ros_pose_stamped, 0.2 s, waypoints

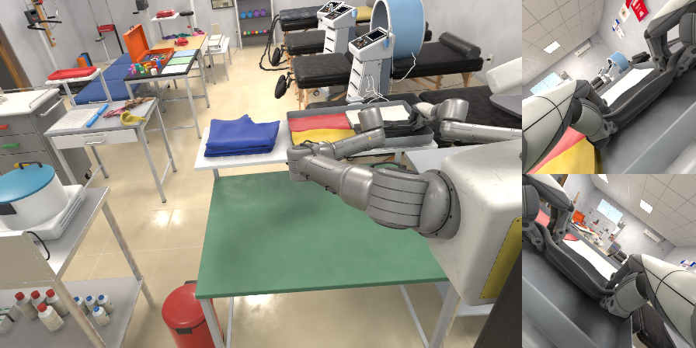R 801 -157 332, 41 7 -91, 90 14 41, 2, tips 16 37 134, 26 55 136, 2 55 137, -11 48 129. L 814 10 332, 39 -13 -91, -86 29 -42, 2, tips 17 -39 135, 25 -55 136, 10 -58 137, -12 -50 131. Base. Camera -403 500 1028, 82 -1 -57, -8 -99 -10
right_pose: {position: {x: 0.8012, y: -0.1569, z: 0.3316}, orientation: {x: 0.634, y: 0.744, z: 0.163, w: 0.135}}
right_gripper: {position: 0.0020}
right_thumb: {thumb_x: 0.0163, thumb_y: 0.0368, thumb_z: 0.1342}
right_index: {index_x: 0.0260, index_y: 0.0555, index_z: 0.1362}
right_middle: {middle_x: 0.0017, middle_y: 0.0546, middle_z: 0.1365}
right_ring: {ring_x: -0.0112, ring_y: 0.0478, ring_z: 0.1288}
left_pose: {position: {x: 0.8143, y: 0.0096, z: 0.3325}, orientation: {x: -0.572, y: 0.793, z: -0.173, w: 0.123}}
left_gripper: {position: 0.0019}
left_thumb: {thumb_x: 0.0165, thumb_y: -0.0385, thumb_z: 0.1348}
left_index: {index_x: 0.0253, index_y: -0.0554, index_z: 0.1361}
left_middle: {middle_x: 0.0095, middle_y: -0.0579, middle_z: 0.1371}
left_ring: {ring_x: -0.0116, ring_y: -0.0499, ring_z: 0.1308}
base: {forward: 0.0000, left: 0.0000, turn_left: 0.000}

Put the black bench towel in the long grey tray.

right_pose: {position: {x: 0.8002, y: -0.1584, z: 0.3299}, orientation: {x: 0.634, y: 0.744, z: 0.159, w: 0.135}}
right_gripper: {position: 0.0000}
right_thumb: {thumb_x: 0.0214, thumb_y: 0.0742, thumb_z: 0.1170}
right_index: {index_x: 0.0191, index_y: 0.0321, index_z: 0.1250}
right_middle: {middle_x: 0.0054, middle_y: 0.0415, middle_z: 0.1293}
right_ring: {ring_x: -0.0107, ring_y: 0.0487, ring_z: 0.1290}
left_pose: {position: {x: 0.8145, y: 0.0110, z: 0.3312}, orientation: {x: -0.572, y: 0.793, z: -0.169, w: 0.121}}
left_gripper: {position: 0.0000}
left_thumb: {thumb_x: 0.0216, thumb_y: -0.0780, thumb_z: 0.1156}
left_index: {index_x: 0.0196, index_y: -0.0324, index_z: 0.1251}
left_middle: {middle_x: 0.0057, middle_y: -0.0431, middle_z: 0.1291}
left_ring: {ring_x: -0.0112, ring_y: -0.0472, ring_z: 0.1292}
base: {forward: 0.0002, left: 0.0000, turn_left: 0.000}
